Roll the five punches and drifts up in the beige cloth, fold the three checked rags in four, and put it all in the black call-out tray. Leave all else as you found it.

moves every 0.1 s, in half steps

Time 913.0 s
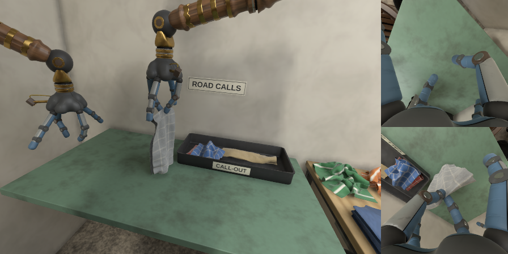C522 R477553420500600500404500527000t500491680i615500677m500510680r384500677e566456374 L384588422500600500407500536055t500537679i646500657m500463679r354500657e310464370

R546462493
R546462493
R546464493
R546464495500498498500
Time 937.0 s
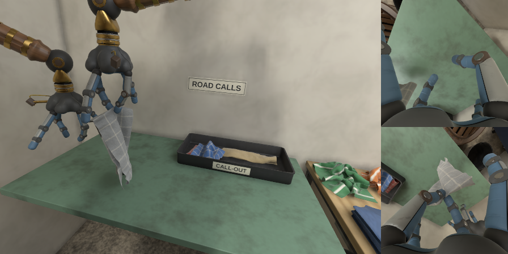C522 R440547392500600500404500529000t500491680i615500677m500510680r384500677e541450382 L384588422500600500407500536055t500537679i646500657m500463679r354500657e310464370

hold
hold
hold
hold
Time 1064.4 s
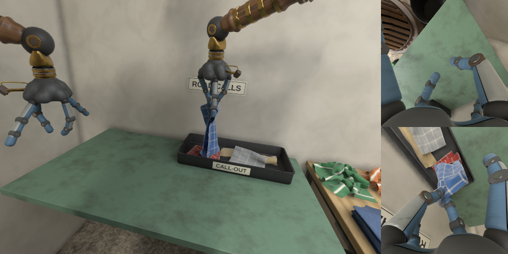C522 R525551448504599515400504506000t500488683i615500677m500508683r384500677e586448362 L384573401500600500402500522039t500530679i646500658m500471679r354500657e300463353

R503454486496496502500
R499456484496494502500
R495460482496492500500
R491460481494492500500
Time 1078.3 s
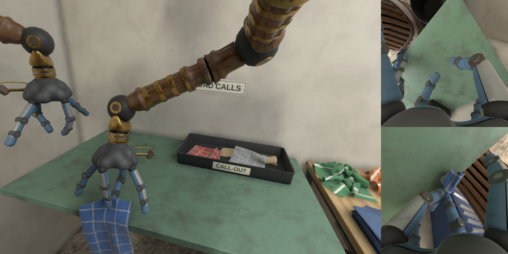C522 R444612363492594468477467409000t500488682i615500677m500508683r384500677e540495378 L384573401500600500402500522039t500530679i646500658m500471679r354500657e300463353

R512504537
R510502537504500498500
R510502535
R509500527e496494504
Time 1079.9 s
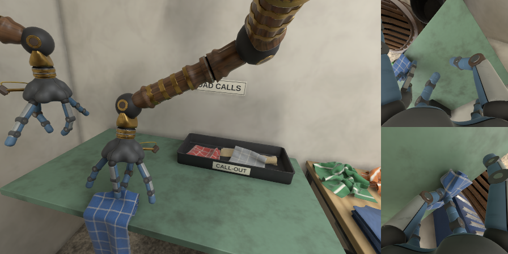C522 R446613373493595470477469408000t500488682i615500677m500508683r384500677e541494378 L384573401500600500402500522039t500530679i646500658m500471679r354500657e300463353

hold
hold
hold
hold
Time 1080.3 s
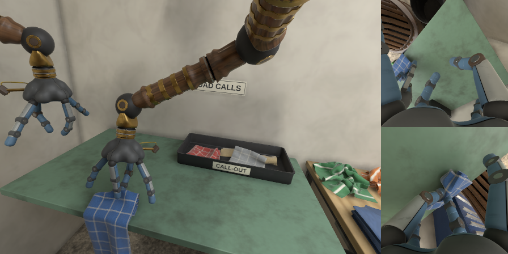C522 R446613373493595470477469408000t500488682i615500677m500508683r384500677e541494378 L384573401500600500402500522039t500530679i646500658m500471679r354500657e300463353

hold
hold
R502498504
R503498510
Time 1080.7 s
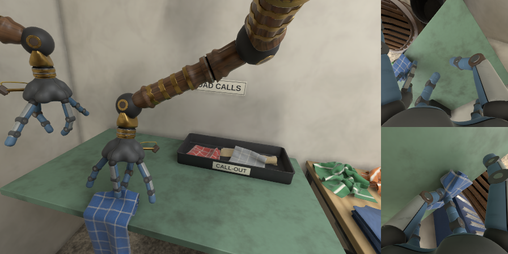C522 R446613373493595470477469408000t500488682i615500677m500508683r384500677e541494378 L384573401500600500402500522039t500530679i646500658m500471679r354500657e300463353

R507496518
R509494525500502500500
R509494527
R509496527
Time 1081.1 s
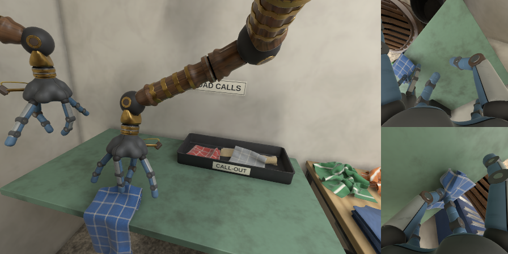C522 R448612379492595470476469408000t500488682i615500677m500508683r384500677e542494378 L384573401500600500402500522039t500530679i646500658m500471679r354500657e300463353

R509496527498500500500
R509496527e494498502
R508496529e494496502
R508496529e496500500
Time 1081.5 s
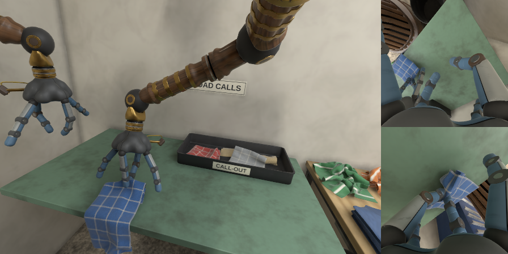C522 R449611386492595469476468408000t500488682i615500677m500508683r384500677e541494378 L384573401500600500402500522039t500530679i646500658m500471679r354500657e300463353

R509498527500500502500e496502500
R509498527
R511496527
R511498527
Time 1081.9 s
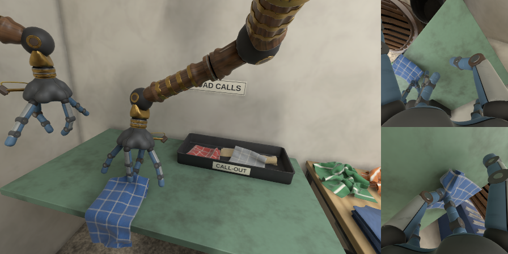C522 R451611392492594468476467409000t500488682i615500677m500508683r384500677e541494378 L384573401500600500402500522039t500530679i646500658m500471679r354500657e300463353

R509498527
R509496527
R509496527500500500500
R509498527
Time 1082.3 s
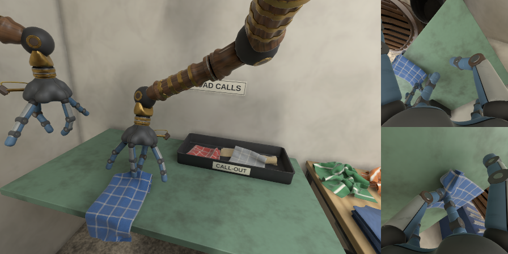C522 R453611399492594468476467409000t500488682i615500677m500508683r384500677e541495378 L384573401500600500402500522039t500530679i646500658m500471679r354500657e300463353

R509498527e486500503
R509498527500500500500e486500503
R509498527e484504503
R509498525e486504501
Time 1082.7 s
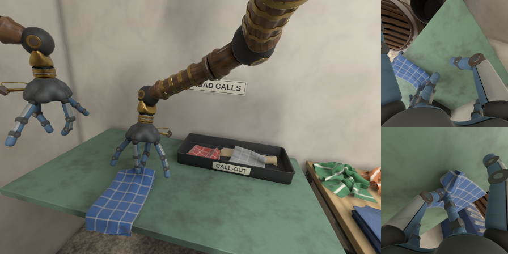C522 R455611405492594467476466409000t500488682i615500677m500508683r384500677e539495378 L384573401500600500402500522039t500530679i646500658m500471679r354500657e300463353

R509496527500500500500e486504501
R509498527e484506501
R509498527e482506501
R511498527e482504501
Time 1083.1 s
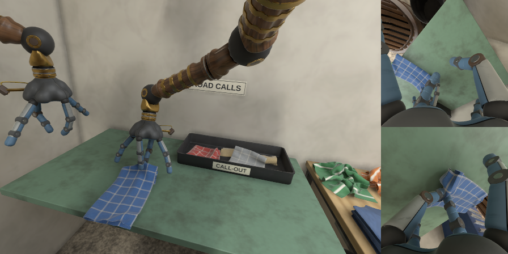C522 R456611411492594467476466409000t500488682i615500677m500508683r384500677e536496378 L384573401500600500402500522039t500530679i646500658m500471679r354500657e300463353

R511498527e482506501
R509498525e480506503
R507498524e478506503
R509498527e478506501
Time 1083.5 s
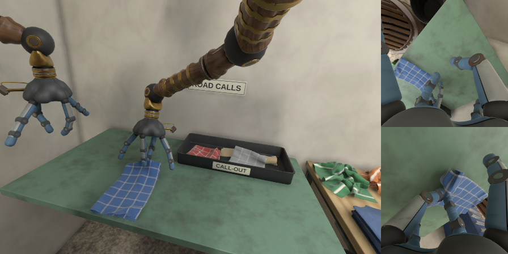C522 R458611418492594467476466409000t500488682i615500677m500508683r384500677e534496379 L384573401500600500402500522039t500530679i646500658m500471679r354500657e300463353

R511498527e478508501
R511498527e478504501
R509498527
R509498527
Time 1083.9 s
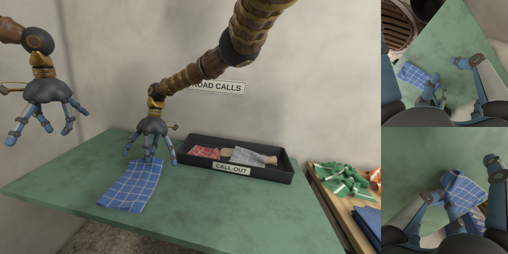C522 R460611424492594467476466409000t500488682i615500677m500508683r384500677e530497379 L384573401500600500402500522039t500530679i646500658m500471679r354500657e300463353

R507498518
R505498512
hold
hold
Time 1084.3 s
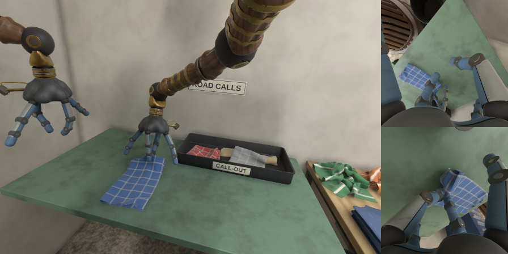C522 R460611427492594467476466409000t500488682i615500677m500508683r384500677e528498379 L384573401500600500402500522039t500530679i646500658m500471679r354500657e300463353

hold
hold
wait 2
R502496496
hold
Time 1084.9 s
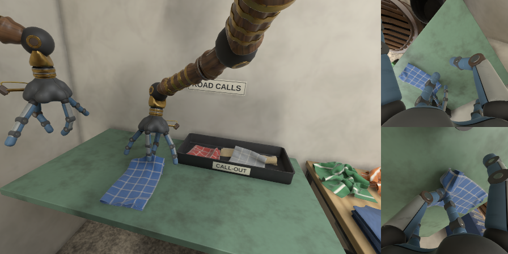C522 R460611427492594467476466409000t500488682i615500677m500508683r384500677e528497379 L384573401500600500402500522039t500530679i646500658m500471679r354500657e300463353

hold
hold
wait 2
R500498498504500500500
R500498498510500499500
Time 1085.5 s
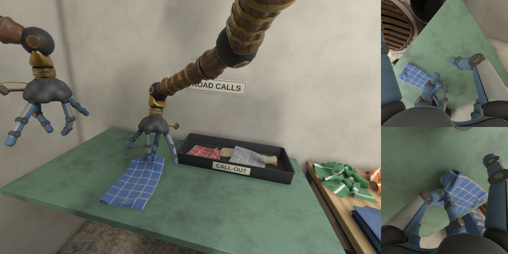C522 R460611427492595468476467409000t500488682i615500677m500508683r384500677e529497379 L384573401500600500402500522039t500530679i646500658m500471679r354500657e300463353

R500500496518500495500
R500500494524500493500e520472507
R500500494526500493500
R498500496526500495500
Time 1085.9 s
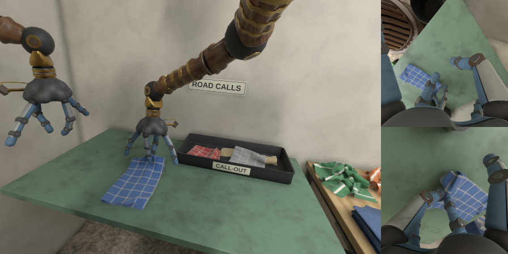C522 R460611427496599484475484404000t500488683i615500677m500508683r384500677e535491380 L384573401500600500402500522039t500530679i646500658m500471679r354500657e300463353

R498502494526500495500
R500504492526500493500
R500504492526500493500e494474508
R501504490524500493500
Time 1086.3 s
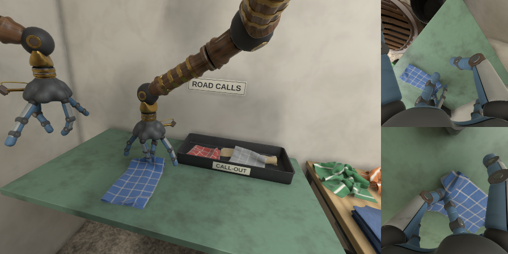C522 R460613427501600504475505403000t500488683i615500677m500508683r384500677e537485381 L384573401500600500402500522039t500530679i646500658m500471679r354500657e300463353

R499506490524500493500
R499508488522500495500
R499510488514500497500
R499514486504500498500
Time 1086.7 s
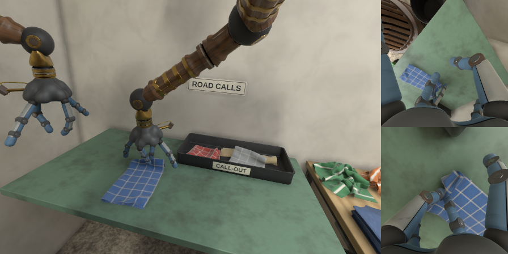C522 R460615426505598520475520405000t500488683i615500677m500508683r384500677e535483382 L384573401500600500402500522039t500530679i646500658m500471679r354500657e300463353

R499514486494500502500
R501512490486500503500
R500508492480500505500
R498506492478500507500e496522496
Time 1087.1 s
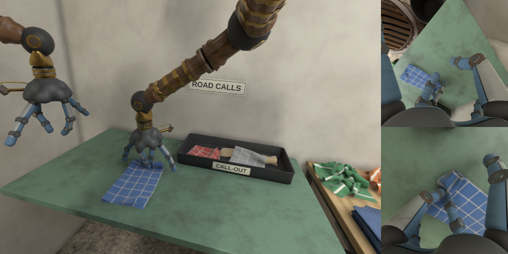C522 R459617423503599510475511404000t500488683i615500677m500508683r384500677e535487381 L384573401500600500402500522039t500530679i646500658m500471679r354500657e300463353

R500504494480500507500e494518498
R500500496486500505500
hold
hold
